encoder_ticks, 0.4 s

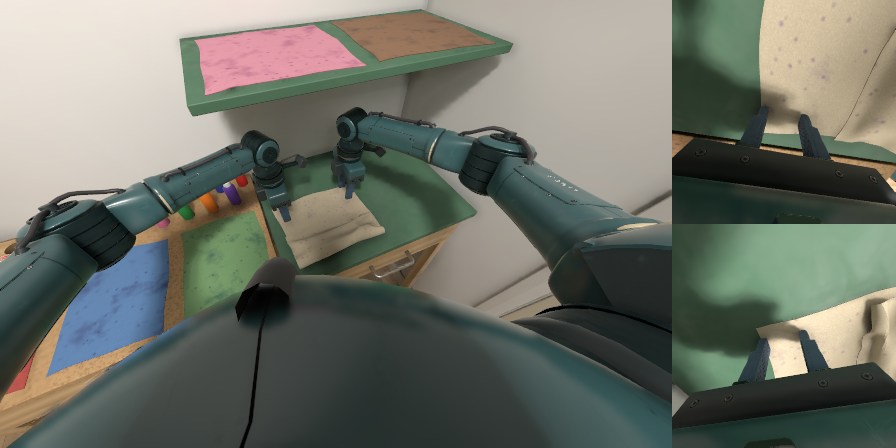R joints 70 23 -81 62 76 -81 -62, 569 -153 814, -1 5 -100, -98 -17 0, 42. L joints 68 13 -81 68 70 -83 -27, 525 37 814, 1 -5 -100, -99 -16 0, 42. Torso joints 390. Base. Head -13 54. Camera 99 -16 1308, 57 -13 -81, -22 -97 0
2844,2311,1126,2749,2914,1132,1340,42,2819,2196,1128,2823,2845,1106,1745,42,390,0,0,2048,1901,2664

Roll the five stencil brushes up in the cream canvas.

2842,2310,1126,2747,2912,1134,1339,37,2816,2198,1130,2823,2847,1111,1741,39,389,0,0,2048,1901,2664
